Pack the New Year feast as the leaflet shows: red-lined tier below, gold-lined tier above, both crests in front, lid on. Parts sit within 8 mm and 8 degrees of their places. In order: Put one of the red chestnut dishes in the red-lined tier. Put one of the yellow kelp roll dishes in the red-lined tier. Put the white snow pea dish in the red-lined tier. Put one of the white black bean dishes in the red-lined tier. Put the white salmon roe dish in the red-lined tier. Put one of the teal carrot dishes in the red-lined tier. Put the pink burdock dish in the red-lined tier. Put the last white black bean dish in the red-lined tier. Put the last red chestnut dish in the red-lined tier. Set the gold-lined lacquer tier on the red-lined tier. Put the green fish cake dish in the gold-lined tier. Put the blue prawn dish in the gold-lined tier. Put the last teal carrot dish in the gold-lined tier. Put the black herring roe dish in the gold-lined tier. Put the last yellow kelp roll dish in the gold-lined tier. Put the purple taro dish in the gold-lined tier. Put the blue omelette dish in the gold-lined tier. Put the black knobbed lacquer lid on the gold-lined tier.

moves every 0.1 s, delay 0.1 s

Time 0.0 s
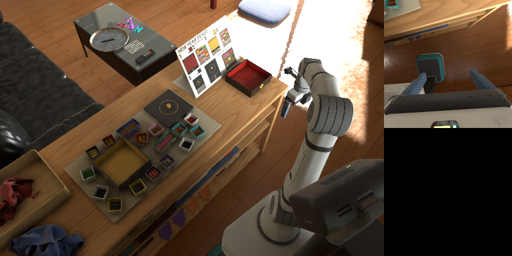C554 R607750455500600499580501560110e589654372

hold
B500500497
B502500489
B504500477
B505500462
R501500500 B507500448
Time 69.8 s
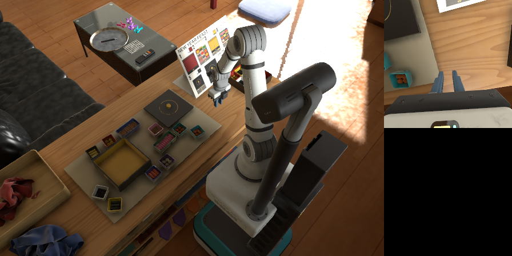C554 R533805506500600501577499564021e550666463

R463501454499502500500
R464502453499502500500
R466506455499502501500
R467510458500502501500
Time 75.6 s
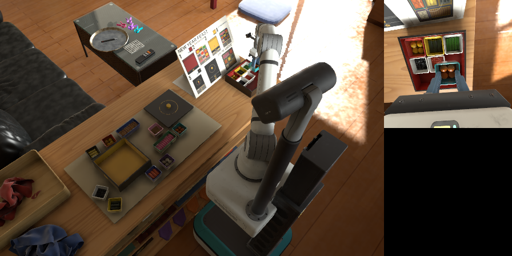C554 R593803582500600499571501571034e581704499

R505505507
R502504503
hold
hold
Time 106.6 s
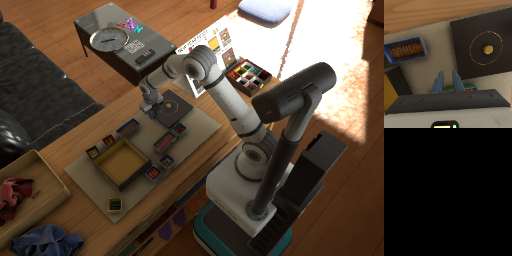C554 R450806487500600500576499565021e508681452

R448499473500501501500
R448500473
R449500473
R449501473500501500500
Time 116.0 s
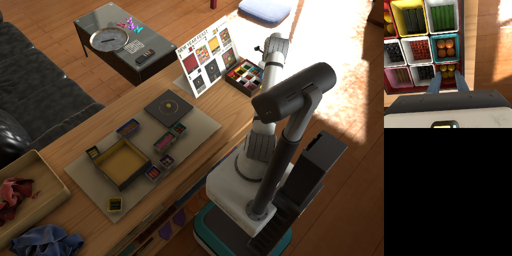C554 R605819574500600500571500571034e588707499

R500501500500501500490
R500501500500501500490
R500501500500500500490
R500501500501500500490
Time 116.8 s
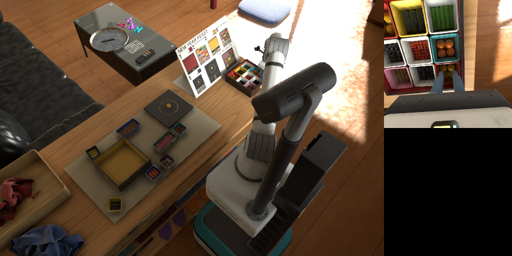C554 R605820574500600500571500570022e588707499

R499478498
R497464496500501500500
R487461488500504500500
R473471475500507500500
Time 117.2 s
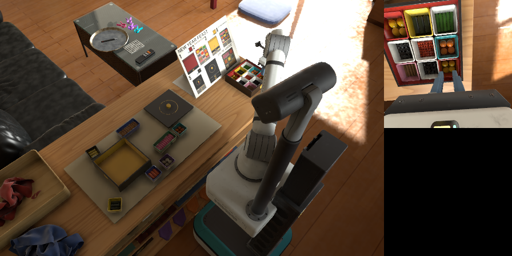C554 R604809573500600500572500570022e588701497

R463485464500510500500
R459493460500511500500
R458498459500511500500
R457500459499511500500
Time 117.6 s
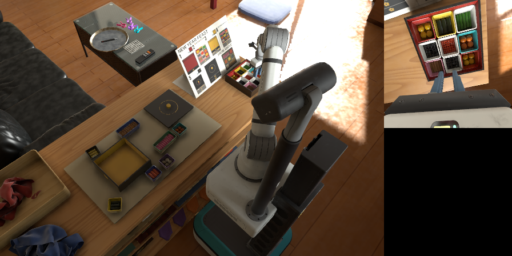C554 R589803558500600501581499559022e580686487

R458499459499511501500
R458499460499511501500
R458499460499511501500
R457500460499511500500
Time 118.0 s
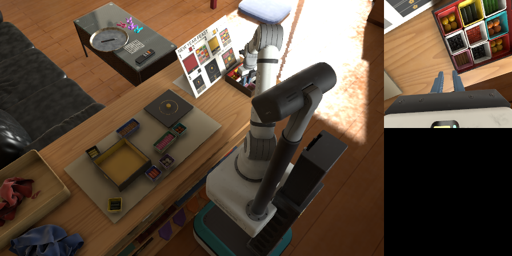C554 R569803539500600500590500543022e569674477

R458500459500511500500
R458500459500511501500
R458500459500511501500
R458500460500511501500
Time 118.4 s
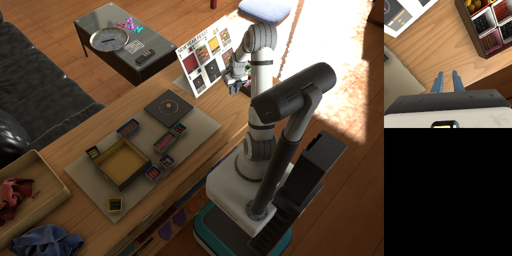C554 R554803524500600501595500530022e562669470

R457500460499510500500
R457500459499510500500
R458500460500511501500
R458500459500511501500
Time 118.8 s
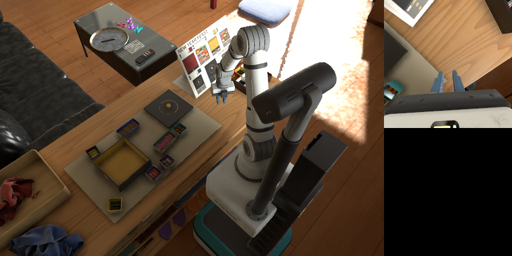C554 R536803507501600500599499515022e553665461

R457499460499511501500
R457500460499511501500
R457500460500511501500
R457500459500511501500
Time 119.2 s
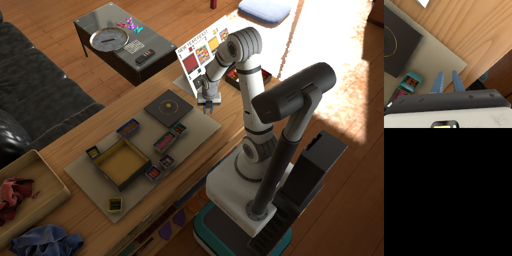C554 R519803491501600501600499499022e544663453

R457500459499511501500
R457500460499511501500
R457500460499511501500
R457500459499511501500
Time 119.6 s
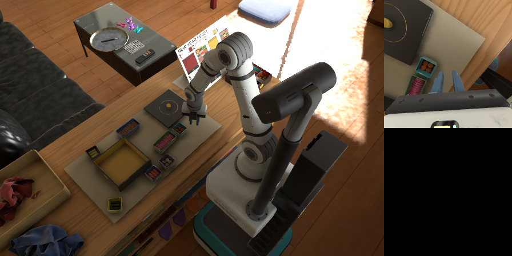C554 R502803474501600501599500483022e535662444

R456500459499511501500
R456499460499511501500
R456499460499511501500
R457500459499511500500
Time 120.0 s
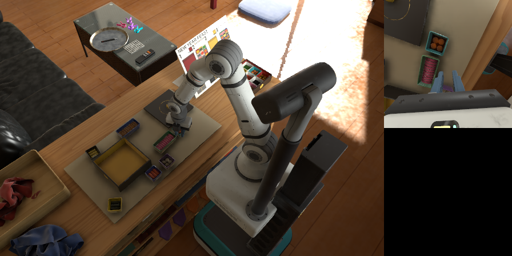C554 R484803457500600500595500468022e526663436

R456500459500511500500
R456500459500511501500
R456500460499511501500
R457500460499511501500
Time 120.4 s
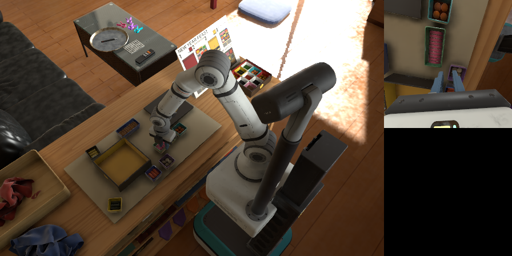C554 R464803438500600501587500451022e515667425

R456500460499511501500
R457501459499511500500
R458502460499511500500
R460505463500510501500
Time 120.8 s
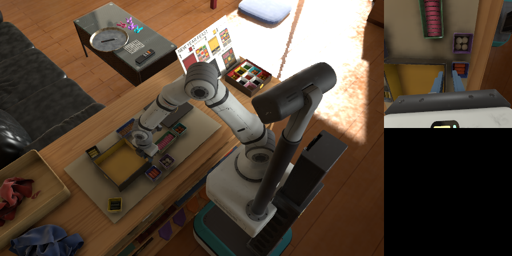C554 R449803423501600500579500439022e508670419

R468506470500508501500
R478507479
R488507489499502500500
R495506495
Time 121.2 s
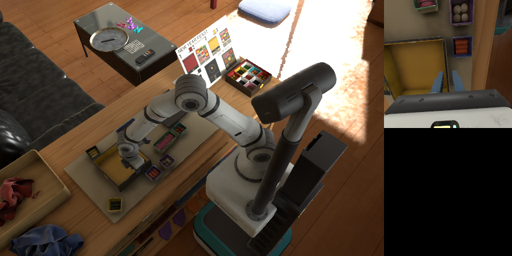C554 R437806412500600501573500432022e500677412

R498504499
R499501500
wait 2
R500501500
R499503500500500501500
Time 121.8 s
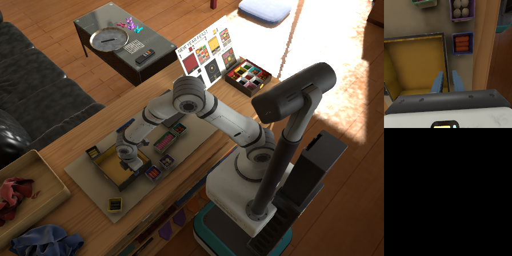C554 R436807411500600500573500432022e498678412

R498505500
R498506501
R498506501
R498505500
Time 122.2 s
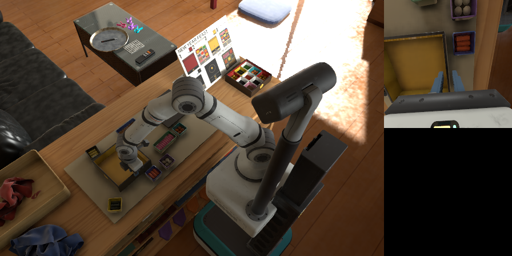C554 R436809411500600500573500432022e497679412

R499505500
R500506500
R500506500
R500506500
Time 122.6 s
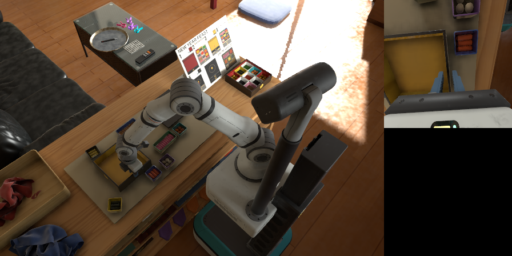C554 R435812412499600500573500432022e495681412

R500506500
R501506500
R500505500500500500479
R500504500
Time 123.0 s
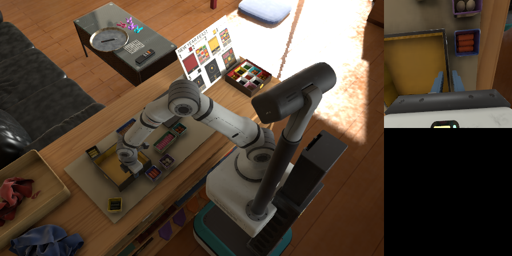C554 R435814412500600500573500432022e494682412

hold
hold
hold
hold
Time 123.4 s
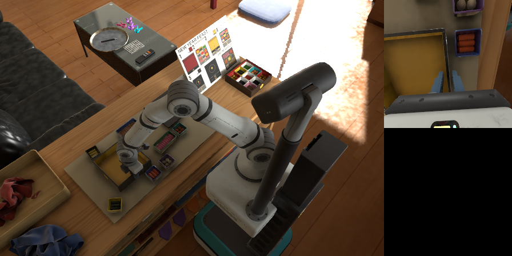C554 R435815412500600500573500432017e494683412

hold
R500500500
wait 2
R500496500
R500490500
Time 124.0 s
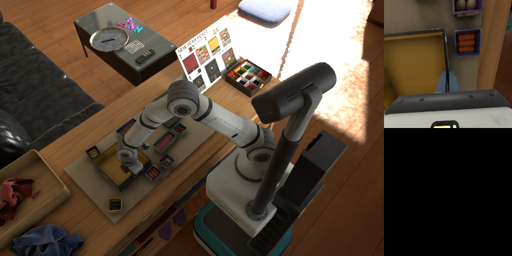C554 R435815411500600500573500432006e494683412

R500478500
R501468501
R510461507501497501500
R521461515501494501500
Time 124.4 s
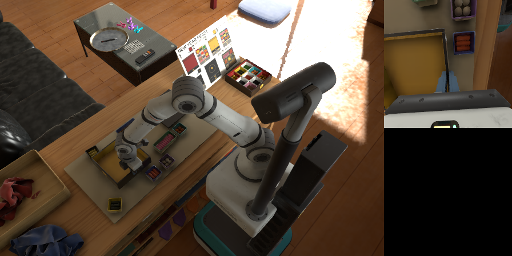C554 R436806412500600499573499432006e497679412

R532470524501492501500
R541481530501491500500
R545490533501490500500
R546494534501490500500
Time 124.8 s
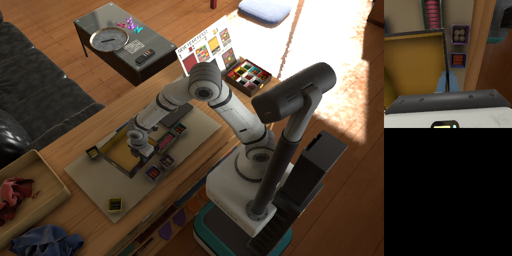C554 R452795424500600499582499443006e514666418

R546497534501490500500
R545499534502490500500
R545499535502490500500
R545499536501490501500
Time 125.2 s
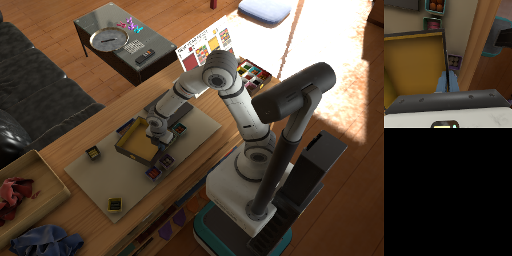C554 R469795436501600500589499454006e522662422

R544499536501490501500
R543499536501491500500
R543498536501490500500
R542499537501490500500
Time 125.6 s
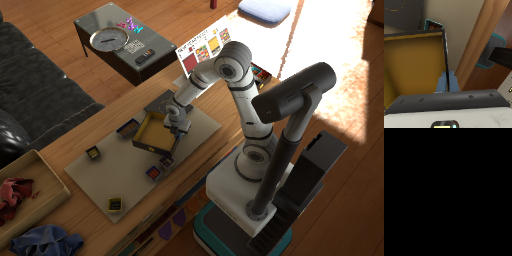C554 R487795451501600499594499467006e532658428

R542499538501490501500
R541499539501490501500
R541499539501490500500
R540499539502490500500
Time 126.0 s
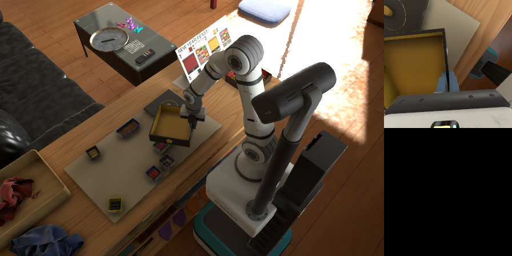C554 R504795466500600499598500482006e541657434

R539499540501490500500
R539498540501490501500
R538498541501490501500
R537499541501490500500
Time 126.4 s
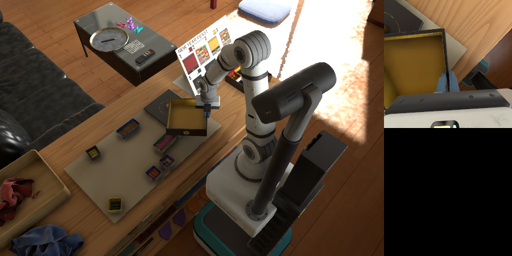C554 R521795482500600499600500497006e548657440

R536499542501491500500
R536499543501491501500
R536498543501490501500
R535499543500490500500
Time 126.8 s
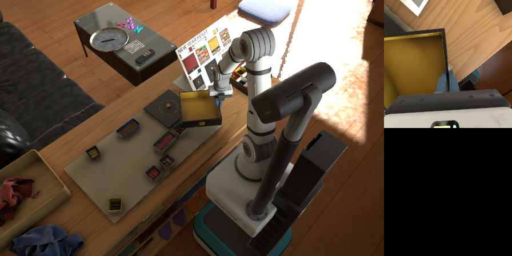C554 R538795501500600500599500513006e555659451

R533499544500490500500
R533499544501490501500
R532498544501490501500
R532498544501490501500
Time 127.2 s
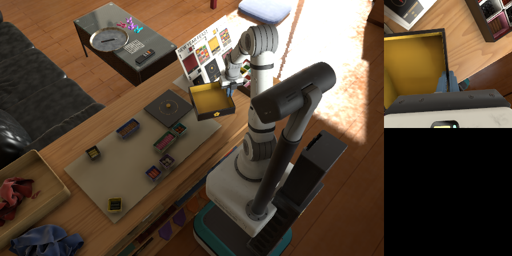C554 R550795517500600500596500526006e559662458

R531499545500490500500
R530499545500491500500
R529499544500491501500
R529499544500490501500
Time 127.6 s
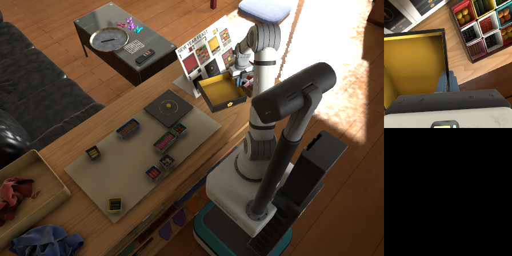C554 R563795535501600500592499540006e565668468

R529499544500490501500
R529498544501490501500
R528498544501490501500
R527499543500490500500
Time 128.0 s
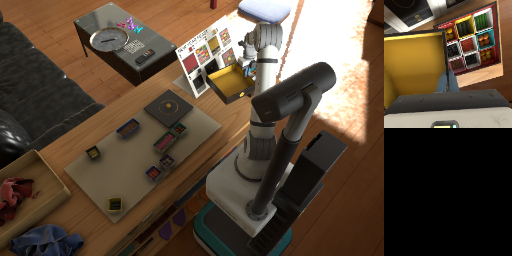C554 R575794554500600500584500554006e571677479

R526501544500491500500
R526502543500491501500
R526504541500491501500
R523507538500491501500
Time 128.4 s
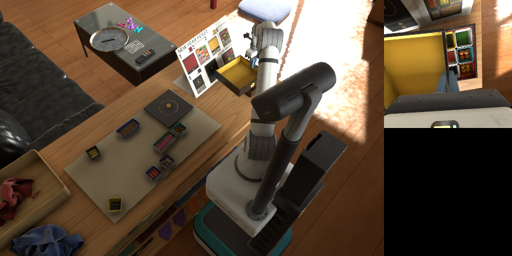C554 R587796574500600500575500566006e578692492

R516509528500494500500
R510509516500497500500
R504506506
R502504502500500501500
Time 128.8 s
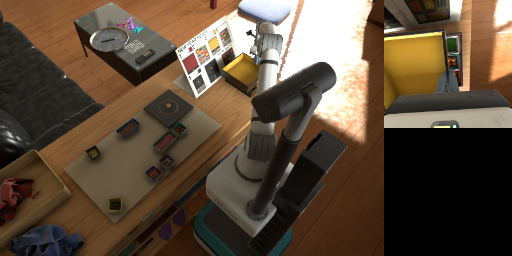C554 R592800582501600500571499571006e580702498

hold
hold
hold
R499498499499500502500
hold
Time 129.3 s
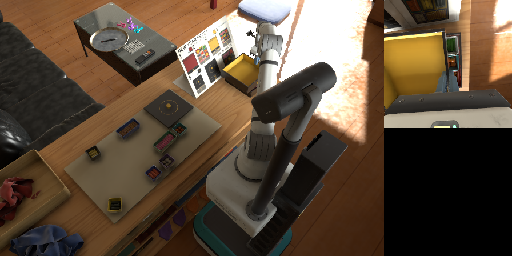C554 R593801582501600501571499571006e581702498

R502499501
R506499505
R510499509498500501500
R514498513
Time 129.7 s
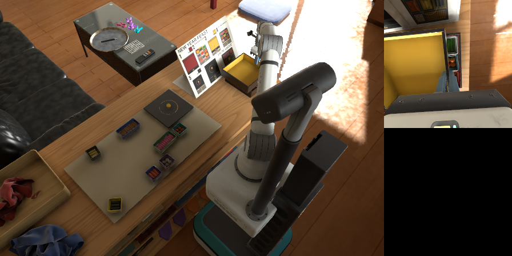C554 R594801583500600500571500571006e581703499

R514500514498500501500
R513500513
R509503509499500501500
R506505505
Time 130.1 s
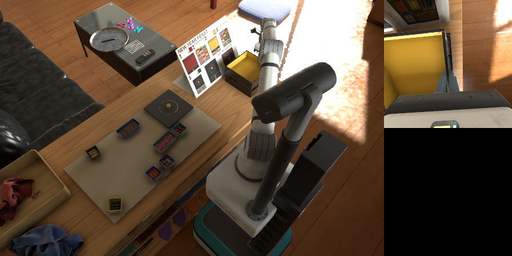C554 R599801589499600498571502571006e584712503

R502507501
R500506500
R500506499
R500504499
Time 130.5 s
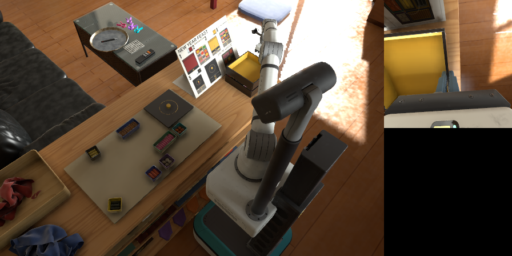C554 R601804590499600498571502571006e585716504

R500503499
R499501499
R499501499
R500500499
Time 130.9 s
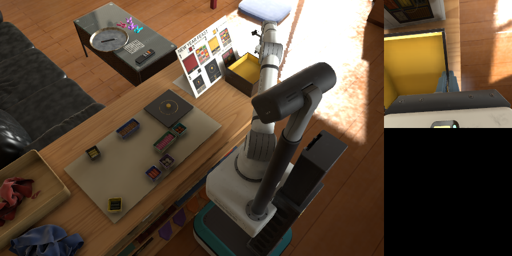C554 R601806590499600498571502571006e585717504

hold
hold
R500500500500500500512
hold
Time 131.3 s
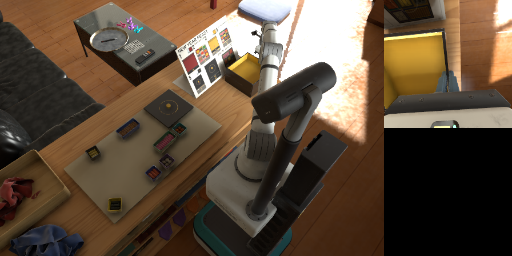C554 R601806590500600499571501571009e585717504

hold
hold
R500497499
R500490500501500500500
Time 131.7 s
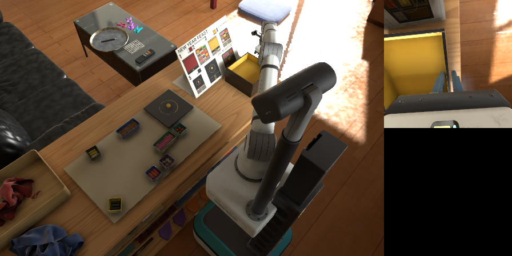C554 R601806590499600498571502571018e585717505

R499478499502500500500
R496464496
R487462487501500500540
R473472474500499500540
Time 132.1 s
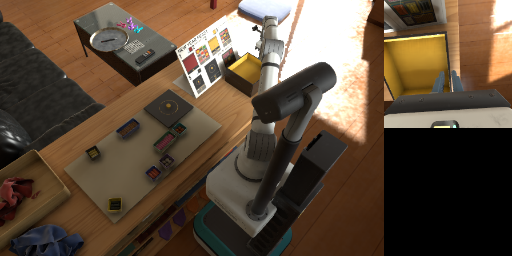C554 R599796589499600500571500571018e585711502

R462486463500499500540
R458494459499499500540
R458498458499499500540
R458499459499499500537
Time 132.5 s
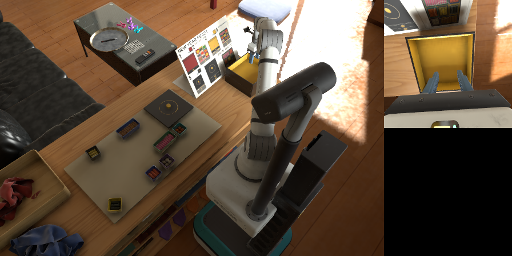C554 R584790574500600500570500572050e577692492

R458499458
R458499459
R458500459500499500500
R458500459
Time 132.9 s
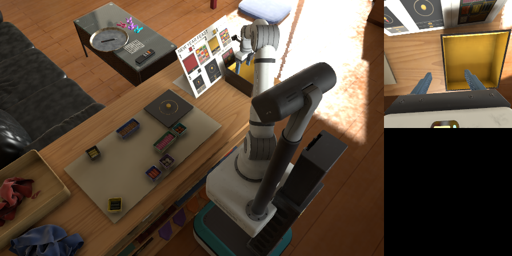C554 R565790555500600500569499572083e566677479

R458500458
R458499459
R458500459499499501500
R458500459
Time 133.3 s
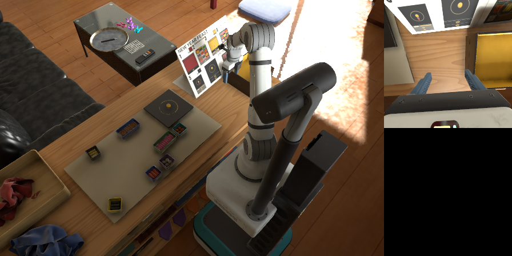C554 R547790538500600500568499573083e559669469

R458500459
R458499459500499500500
R458500459
R458500459
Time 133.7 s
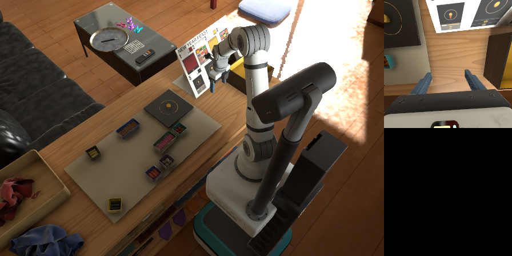C554 R530790521501600501567499574083e551664459

R458500459499499501500
R458500459
R458500459
R458499459500499501500
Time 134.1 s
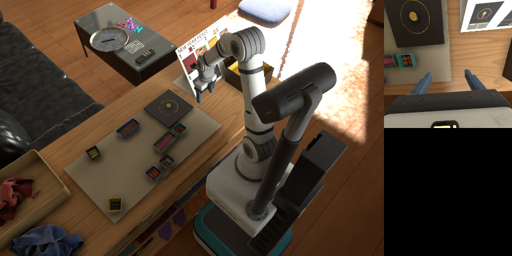C554 R513790504500600500567499574083e545661450

R458499459
R457500459
R457500459499499500500
R457500459
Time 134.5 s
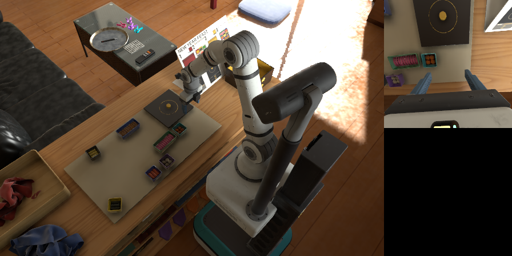C554 R497790489500600501566499575083e540660444

R458502459499499501500
R458506459499499501500
R459513461
R461522464
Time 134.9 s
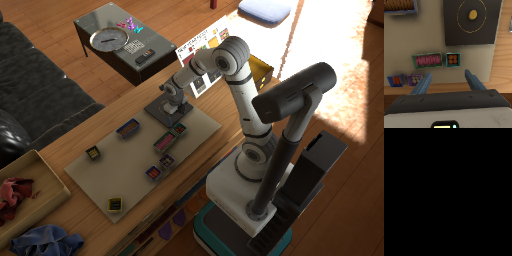C554 R480792471500600500565499576083e532661438

R467532470500499501500
R476540478
R485539487
R493531495499499500500
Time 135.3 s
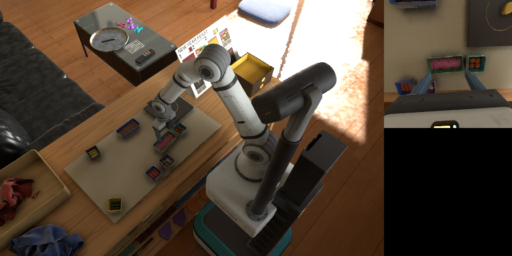C554 R469805460500600501564499576083e517668437

R497519499
R499510500
R500505500
hold
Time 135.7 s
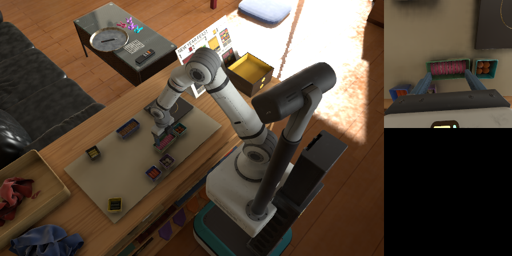C554 R467813459500600500564500577083e510673439

hold
hold
R500501500
R500503500500500501500
R501505500
